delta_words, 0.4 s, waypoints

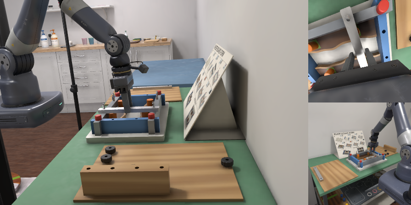R -112 295 956, 7 100 -1, -10 0 -100, 35. Base. Camera 379, -2 28 96, 100 7 0

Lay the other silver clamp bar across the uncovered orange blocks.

R right 3 up 34 away 21 tipaway 0 B500500500
